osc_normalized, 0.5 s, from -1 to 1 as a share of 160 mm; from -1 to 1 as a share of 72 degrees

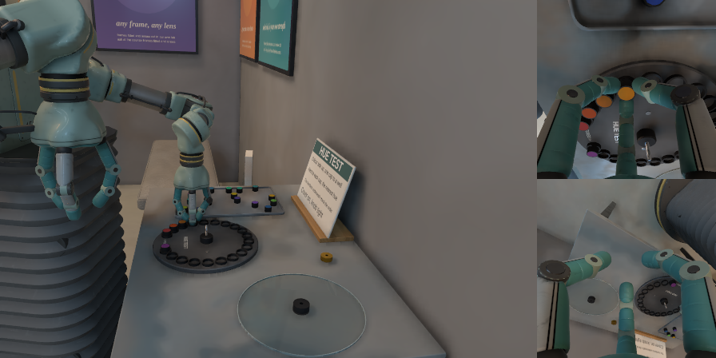R 361 -321 254, 0 0 -100, -30 95 0, 39, tips 0 -28 147, 24 14 147, -24 14 147. L 404 121 32, 0 0 -100, 70 72 0, 16, tips 0 16 146, 14 -8 146, -14 -8 146. Base. Camera 676 -838 491, -7 94 -33, 99 9 5

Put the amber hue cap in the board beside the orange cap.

[0.000, 0.000, 0.000, 0.000, 0.000, 0.000, 0.44, 0.000, 0.000, 0.000, 0.000, 0.000, 0.000, 0.000, 0.000, 0.000, 0.037, 0.046, 0.104, 0.001, 0.000, 0.007, 0.66, 0.000, 0.049, 0.006, 0.046, -0.025, 0.010, -0.046, -0.024, 0.010, 0.000, 0.000, 0.000]
